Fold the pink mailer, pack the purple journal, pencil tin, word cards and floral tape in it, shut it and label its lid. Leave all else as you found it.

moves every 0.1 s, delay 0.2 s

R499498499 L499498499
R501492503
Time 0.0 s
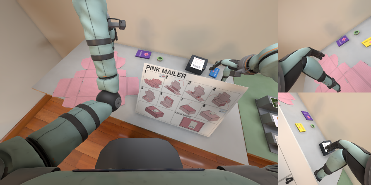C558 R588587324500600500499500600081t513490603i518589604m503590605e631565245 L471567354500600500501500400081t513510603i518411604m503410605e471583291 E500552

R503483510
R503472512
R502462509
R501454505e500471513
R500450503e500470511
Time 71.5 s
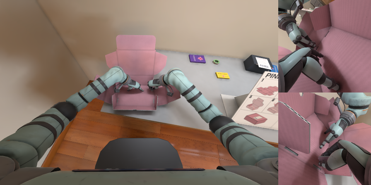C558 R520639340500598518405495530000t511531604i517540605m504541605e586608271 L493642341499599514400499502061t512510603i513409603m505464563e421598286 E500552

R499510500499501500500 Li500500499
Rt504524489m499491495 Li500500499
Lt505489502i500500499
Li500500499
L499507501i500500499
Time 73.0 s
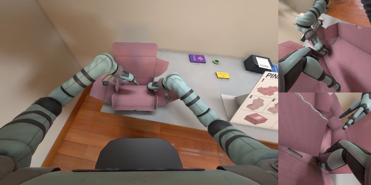C558 R519641339500598518405494531000t511530604i517539604m507540605e585609269 L482617337502599514400501502060t513510603i513411604m505464563e404588285 E500552

L481485494
L494495499
hold
hold
hold
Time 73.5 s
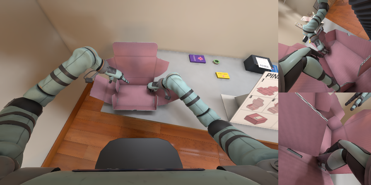C558 R520641340500598518405494531000t511530604i517539604m507540605e585609269 L472609333502599514400502502061t513511603i513411604m505464563e397583283 E500552

Lt500502500i501496499m500499504
Lt500509496i502489495m499489520
L500499500t499515491i504482489m498460534
Lt499517488i504483488m498434525
Lt499512490i503487489m499436507
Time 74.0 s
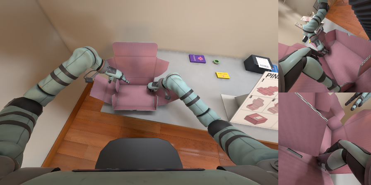C558 R520641339500598518405495531000t511530604i517539604m507540605e585609269 L472609333502599514400502502078t512518600i515402600m504454583e397583283 E500552

Lt501506494i502492492m500459494
Lt501503496i501497496
hold
L497498500500499499500t500498502i500505504m500502503
L481493499498495495500t500492507i500509508m500509507
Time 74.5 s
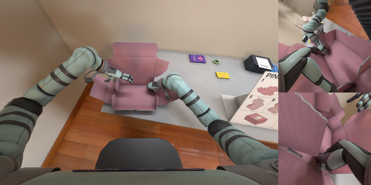C558 R520641339500598518405495531000t511530604i517539604m507540605e585609269 L472609333502599514400502502081t513531589i518390589m503390591e397583283 E500552

L463488497496491491500t500489509i500511509m500512509
L454489496495490490500t500490508i500513509m500513509
L452493496496490490500i500515508m500513507e474500466
L452498496496490490500t500496502i500514507m500513505
L453502496497490490500t500496502i500512504m500513503
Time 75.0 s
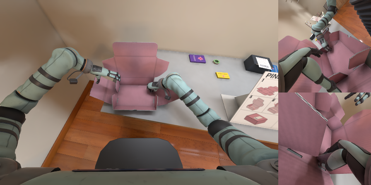C558 R520641339500598518405495531000t511530604i517539604m507540605e585609269 L454605331515598509402516486081t513519599i518405601m503405602e384582269 E500552

L453506496498490490500t500494503i500510502m500511501
L454509496498490490500t500492504m500506501
L456514494498490490500t500492503i500503500m500503500
L460518493498489489500t500489502
L467523492499488488500t500495502i500503501m500502500
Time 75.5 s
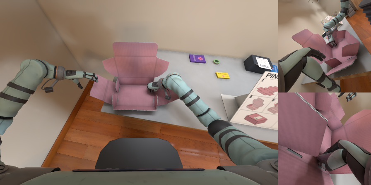C558 R520641340500598518405495531000t511530604i517539604m507540605e585609269 L428609329533594510412534467079t512511603i518420605m503419605e376585250 E500552

L477527490500488488500t500483503i500512501m500507500
L491530488500488488500t500497500i500499500m500501500
L502530487501489489500t500489501i500504500m500503500
L504519492501493494500t501478498i500512499m500506499
L503506498t500504499i500497499m500498500
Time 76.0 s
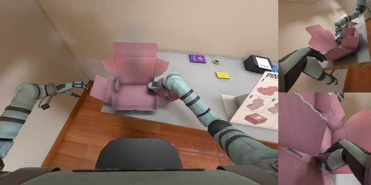C558 R520641340500598518405495531000t511530604i517539604m507540605e585609269 L419623323551584519432553449062t513498606i518424606m503423605e382597233 E500552

Li500492499m500495500
hold
hold
hold
L514502499498498499500t500505500i500495500m500496500
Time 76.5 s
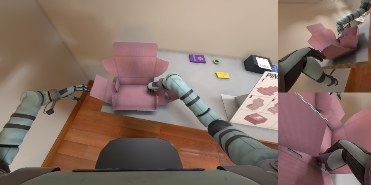C558 R520641340500598518405495531000t511530604i517539604m507540605e585609269 L419625322552583521434554448068t512501605i518421605m503420605e383598232 E500552

L527503498495495499500
L530497495495493498500i500497500
L529490492496492497500t500503499i500497500m500497500e504504485
L529490491497491496500t500505499i500495499m500494500
L530493491497490495500
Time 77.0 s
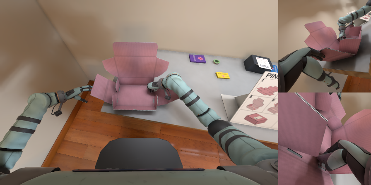C558 R520641340500598518405495531000t511530604i517539604m507540605e585609269 L431624320552583520441552438078t512506605i518415605m503416605e385600227 E500552

L531497490498490495500
L531500489499490494500t500502499i500498499m500498499
L531503489500489493500t500507496i500491495m500493496
L531504489500488493500t500509495i501485491m500491495e531520476
L531505489500488493500i501484490e540523474
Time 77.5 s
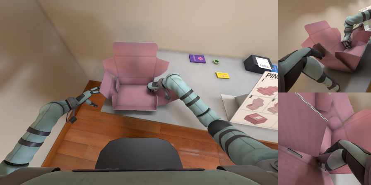C558 R520641340500598518405495531000t511530604i517539604m507540605e585609270 L448623314556578529460555427081t512511603i517411604m503409604e391605217 E500552

L529505489501489494500i501487490
L518502494500493496500i501492491
Li502495493
L501500501500500500500i502498496
Li502501500
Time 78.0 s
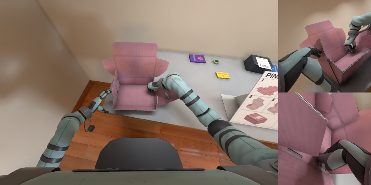C558 R519641340500598518405494531000t511530604i517539604m507540605e585609270 L459624310558573538478558422081t512519598i517395593m503402600e408613207 E500552

Li501503502
Li501505504
Lt501500500i500506505
L500500501t502500500i500506506
Li500506505
Li501506505
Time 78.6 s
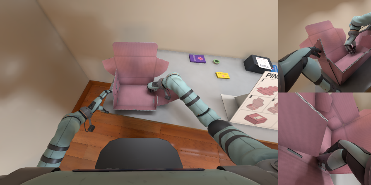C558 R520641340500598518405494531000t511530604i517539604m507540605e585609270 L459625310558572538478559422081t513519598i518397595m503402600e408613207 E500552

Li501506504
hold
Lt499501500i501505502
L503500501500499500500t499499501i501505503m500503502
L510500500501493497500i500504502m500501500
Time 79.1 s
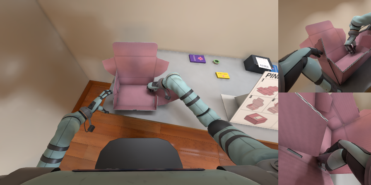C558 R520641340500598518405494531000t511530604i517539604m507540605e585609270 L459625310558572538478559422081t514519598i518402599m503402600e408613207 E500552

L515500498502488494500t499493503i500507503m500503501
L515498499500489495500t500486504i500511503m500505501
L512496502498493497500t500481505i501514504m500507502e532506493
L508496504497496499500t500485504e520504500
L505497505496498501500t500489502i502510503m500504501e513504504
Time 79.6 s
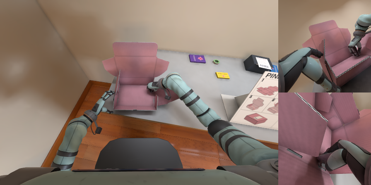C558 R520641340500598518405494531000t511530604i517539604m507540605e585609270 L464624310556568548494561421081t513510602i515409602m503406602e425617201 E500552

L503496506496499501500t500489502i502511504m500507503e508504507
L503496507496499501500t501490502i502511504m500507503e505504509
L503497509496500501500t501490502i501512503m500508502e501504511
L502497510t501485500i501515500m500512500e497504513
L502498510497501501500e494504513
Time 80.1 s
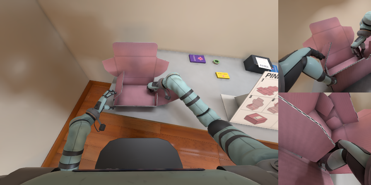C558 R520641340500598518405495531000t511530604i517539604m507540605e585609270 L466622312554571546497556417063t512494606i516422607m503416605e429619204 E500552

L502499510m500506500e492503514
L501499510499502501500t501491498i500508498m500505500e489502513
L501499510500502501500t501482495i500517497m500515499e487501513
L502500510500503501500t501488497i500513498e488501513
L502500509500504502500t500495498i500507499m500509499
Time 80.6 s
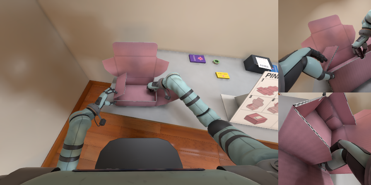C558 R520641340500598518405494531000t511530604i517539604m507540605e585609270 L466621316554572543495554416039t513483606i517435606m503428605e424620211 E500552

L503499507499505503500t501498499m500502500
L505500504498507504500t501498499
L506500503498508505500t501498500i501499500m500499501
L506501503497507507500t501499500m500498501
L506503503495507510500t501502501i501495501m500496501
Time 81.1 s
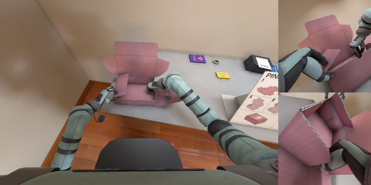C558 R520641340500598518405494532000t511530604i517539604m506540605e585609270 L467621319554576537484552416030t512483604i517442605m503439604e417619218 E500552

L507505502494506512500t501501500m500497501
L505506502493499510500t500507500i500489501m500491501
L502506502493492507500t500502500i500496500m500497501
L499505501494487504500t500505500i500494500m500493501
L497504501495484502500t500502500i500498500m500496501e525505492
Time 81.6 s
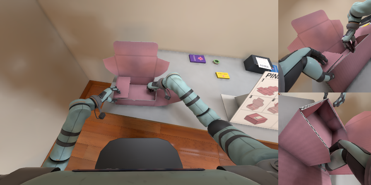C558 R520641340500598518405494532000t511530604i517539604m507540605e585609270 L469623319542587527472540413042t513488605i518434606m503434605e418621224 E500552

L496506501495484501500t500503500i500497500m500496501e517503494
L496508501495486500500t500501500e512502496
L496507502496491500500e507501498
Lm496501501
Lm495502501
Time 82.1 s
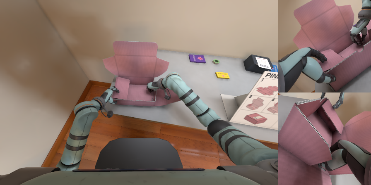C558 R519641340500598519405494531000t511530603i517540605m507540605e584609270 L467624319533590529495533406050t513491605i518430606m507427605e426622222 E500552

Lm495503501
Lm494504501
L496506503
L496507503m494505500
L496507502m494505500
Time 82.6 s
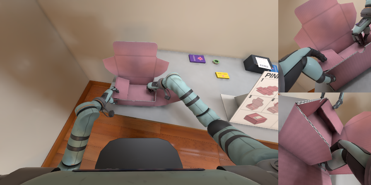C558 R519641340500598519405494531000t511530603i517540605m507540605e584609270 L467625319533590530495533406050t513491605i518430606m507428605e426622222 E500552

Lm494506500
hold
Lm495507500
Lm495507500
hold
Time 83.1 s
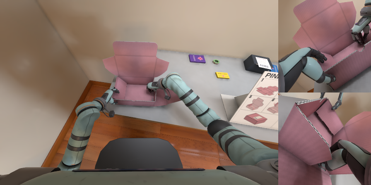C558 R519641340500598518405494531000t511530604i517540605m507540605e584609270 L467626319533590529495532405049t513491605i518430606m504429606e426622221 E500552

Lm496507499
L496504501
L495506501
L495506501m497507499
L496505501
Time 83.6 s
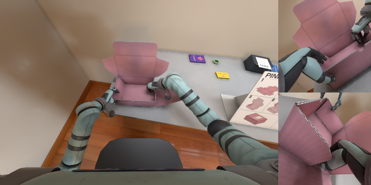C558 R519641340500598518405494531000t511530604i517540605m507540605e584609270 L467626319533590529495532405049t513491605i518430606m503430605e426622221 E500552

L496505501
L496506501
hold
hold
L498504502495505502500t500499500i500501500m498506500
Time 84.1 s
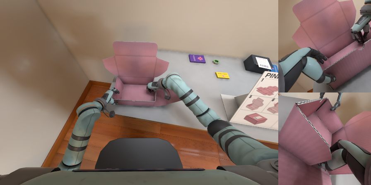C558 R519641340500598518405494531000t511530603i517540605m507540605e584609270 L467627319532590529495532406048t513491605i518430606m503431605e426622221 E500552

L500503503492511503500i499500500m499504500
L502501504492513504500m500501500
L503500503493514504500t500501500m501498500
L503499502497516502500t500501500m501496501
L503497502501516501500t500503500i500498500m501495501
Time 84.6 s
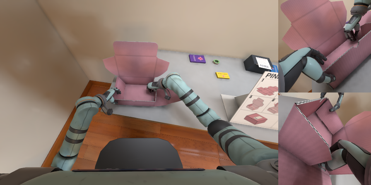C558 R519641340500598518405494531000t511530604i517539605m507540605e585609269 L469627319531594514475522406047t513491605i517430606m503433605e419621231 E500552

L503496501504515499500i501497500m501495500
L503495501506513497500t500501500i501499500m500498500
L501494501507507495500t500499500
L499494500508501493500t500493500i500503500m500502500
L498496499506493494500t501484498i499508499m500505499
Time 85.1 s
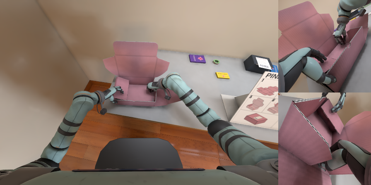C558 R519641340500598518405494531000t511530604i517539605m507540605e585609269 L471625319537592514454531417054t513494605i518429606m504427605e409617235 E500552

L497498500503487495500t501477497i499513499m500508499e525510476
L496498500501484497500t501482497i500509499m500506499
L496499501500483498500t500487498i500507499m500508499
L497500501499482498500t500493499i500502500m500508500e529506483
L497501501498482499500t499497500i500499500m499506500e524504487
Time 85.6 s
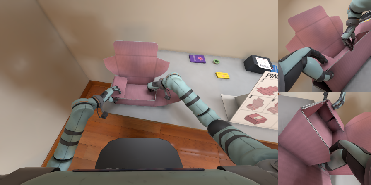C558 R519641340500598518405494532000t511530604i517540605m507540605e585609270 L469624320539587530480540411031t514480604i517442604m504433604e421621223 E500552

L496502501497483499500t500499500m499505500e522503490
L495503502497483499500t500499500i500497500m499504500e521502492
L495505502496483498500t500501500i500496501m499502500e519502495
L495507503494486498500t499506500i500493501m499499500e515501499
L496507503495491499500t499508500i500492500m499497500e509501501
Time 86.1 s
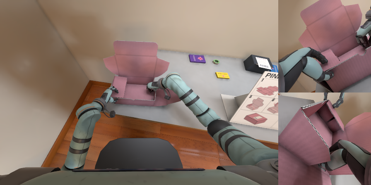C558 R519641340500598518405494532000t511530604i517540605m507540605e584609270 L467623320533587538507537408034t513483604i517439605m506433605e432623218 E500552

Lt499508500i500494500m498498501
Lm497498502
L499506502
hold
Lm497502502
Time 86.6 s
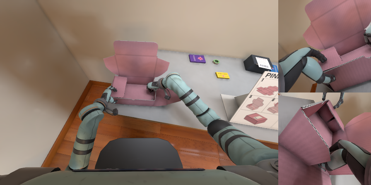C558 R519641340500598518405494531000t511530604i517540605m507540605e585609270 L466623320530587538515535408049t512491604i518431605m506428604e435623218 E500552

Lm496502502
L500507502
Lm496503502
Lm496504502
L499508503
Lm496505502
hold
Lm496505502
hold
Rt502515494i499490495m498494497 Lm497506502
R501508499t500503499i500498499m499499499
R501506499t500499500i500501500m500501500
R501505500t500499500i500502500m501502500 L498509502m497506501
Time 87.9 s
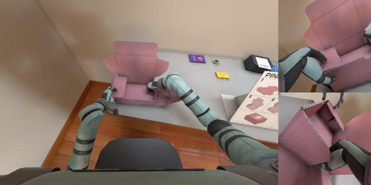C558 R519641340500598519405494531000t511530604i518540605m506541605e584609270 L466623320530587539514536408049t512492604i518431605m503429606e434623218 E500552

R501504500t501498500i500503500m501502500 L498508502
R501503500t501498500i500503500m501502500 Lm497506501
R501501500t501492500i500513500m501511500
R500500500t502485501i500520500m500515501 Lm497506501
R500492500t503482500i500524499m498514500
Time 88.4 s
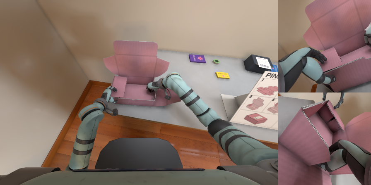C558 R519641339500598517405495531005t511527603i518544604m507545605e585608270 L466623320530587539514536408049t512492604i518431605m503430606e434623218 E500552

R500474500t503483501i500512501m498509500 L499508501m497506501
R499459500t501493500i500503501m497504499e506489512 L499507501
R499454500t499503501i500497501e506487515
R500454497t499500500i500504500m498507500e508485515
R502456490t499494500i500511500m499513500
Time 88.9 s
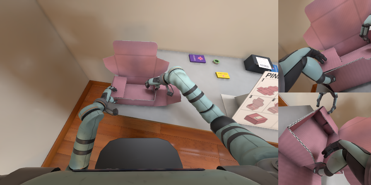C558 R520626339500598518405494531038t513511604i518562605m504560605e588604274 L466623320530587539514536408049t512492604i518431605m503430606e435623218 E500552

R504456484t500490500i500513500m500514500
R506456477t500493500 Lm499505500
R508457473499500501500
R509458472499499501500e521478503
R510458473500499501500e521476503
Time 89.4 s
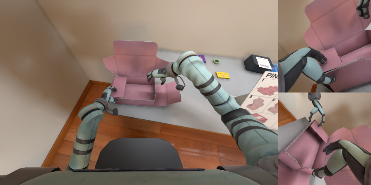C558 R523602329500598518405494532059t513504605i518575605m504575605e597593279 L466623320530587539515536408049t512492604i518431605m503430605e435623218 E500552

R511457473500499502500e523471503
R514457473499499502500e525469501
R516457475499499502500e525467498
R519459476499498503500e525469492 Lm499505501
R523460477499498504500e526472484 L498507500
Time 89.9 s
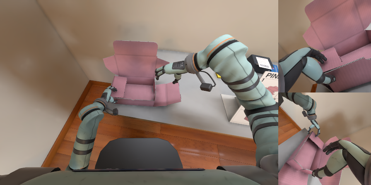C558 R531579314497598519405491530060t513503604i518575605m504576605e610578279 L466623320530587538515536408049t512492604i518431605m503430605e434623218 E500552

R529464480500497505500e526481475
R537471485500496507500e524496465 Lm498505502
R542485493500495509500e517515460
R543505503500495510500e505534461 L499508501
R539523512500495511500 L499508501m498506501
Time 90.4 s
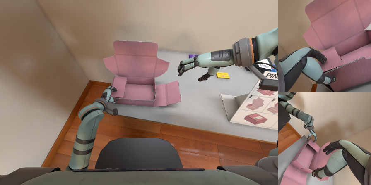C558 R551563305482596519405477523060t513503604i518575605m504576605e623573264 L466623320530587539515536408049t512492604i518431605m504429606e434623218 E500552

R532536517500495510500
R526542518500496508500
R521545518500497507500e480535483
R518547518500497507500e477531488
R515549518500497507500e478526492 Lm498507500
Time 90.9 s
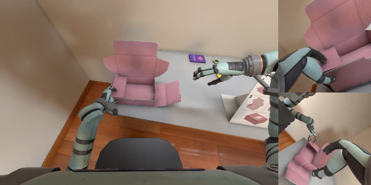C558 R565581312464592518409462515060t513503604i518575605m504576605e615595250 L466623320530587539515536408049t512492604i518431605m504429606e434623217 E500552

R512549517500497506500e479522495
R510549516499497505500e480518499
R508549515499498505500e481515503
R507550514500498505500e481513505
R506550514500498505500e482510510
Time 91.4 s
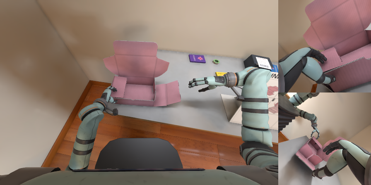C558 R572608321452586514414450510060t513503604i518575605m504576605e604606248 L466623320530587539515536408049t512492604i518431605m504430605e434623217 E500552

R505549514500498505500e484506514
R503541512500498504500e487503515
R501521506
hold
hold
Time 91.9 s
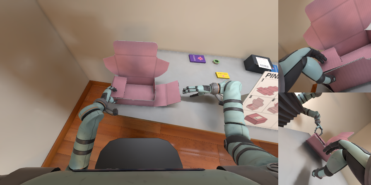C558 R574631326443581512419442507060t513503604i518575605m504576605e596610254 L466623320530587539515536408049t512492604i518431605m504430605e434623217 E500552

hold
Lm497507501
R494500501500500499500
R481503501499500497500
R472500501 Lm498508501
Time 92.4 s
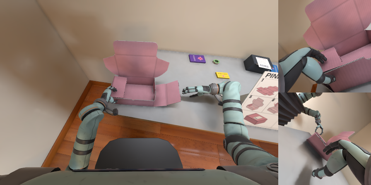C558 R573631327444582512418443507060t513503604i518575605m504576605e596610254 L466623320530587539515536408049t512492604i518431605m503430605e434623217 E500552

R470490502500500503500
R471483503501500508500
R471482503501500510500
R469485503501500509500e481509501 Lm499508501
R467489503501500506500e478509502
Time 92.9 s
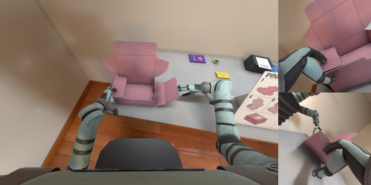C558 R558626328438578512422437507060t513503604i518575605m504576605e589614254 L466623320530587539515536408049t512492604i518431605m503430605e434623218 E500552

R465492503500500504500e478508502
R464493503500500504500m499500500
R464495503500500504500
R464497504501500503500 L499507501
R470498503i500501500e490502501
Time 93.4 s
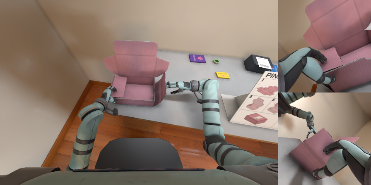C558 R539621329431572513429430506060t513503604i518575605m503576605e577618255 L466623320530587539515536408049t512492604i518431605m503430605e434623217 E500552

R483499502e500500499 Lm498508500
hold
hold
R486499501499500496500
R474500502499500491500i499501500e500498505
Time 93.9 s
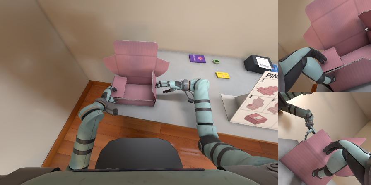C558 R531621330430571514429429506060t513503604i518575605m503576605e575618255 L466623320530587539515536408049t512492604i518431605m503430605e434623218 E500552

R473501503499500487500
R478503502499500485500t500501500i500500501 Lm499507500
R483504501500501484500t500507500i500495500m501498500
R487505501501502483500t501515500i500489500m501495500
R491505500502502483500t501524497i500483498m500492499
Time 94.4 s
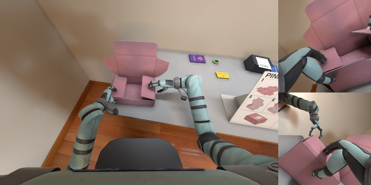C558 R521623331449585513415448507058t513505604i517574606m503575605e574617258 L466623320530587539515536408049t512492604i518431605m503430605e434623218 E500552

R493506500503502483500t500497500i500502500m500499500
R494507500504502484500t500492500i501506500
R494509499505502485500t500494500i501505500m500500501
R496510499507502485500e494503497
R499510499508501485500t500502500e493504495
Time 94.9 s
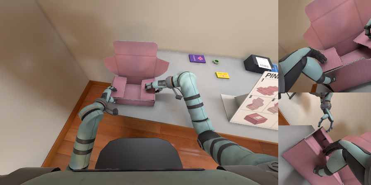C558 R518627331478595520403475508053t513507605i518573605m503572605e574616260 L466623320530587539515536408049t512492604i518431605m504430605e435623218 E500552

R500510499509501485500i500498500
R501510498509501486500t500504500i500500501m500497500
R502511498510500487500t500505500i500497500m500498500
R503511498510500488500t500507500i500494500
R502506499506500493500t500506500m500498500
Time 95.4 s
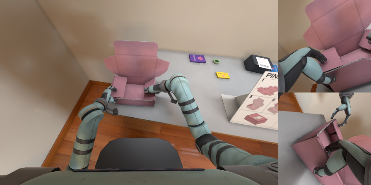C558 R520633330503593537400500508047t513511604i518572605m503568605e572618256 L466623320530587538515536408049t512492604i518431605m504430605e435623218 E500552

R500502500t500506500i500494500m500497500 L499508500
R499500501500500499500t500505499i500494499m500496499
Rt500501500i500501500m500497500
Rt500501500i500498500m500499500
R500499500t500504499i500496500m500499500
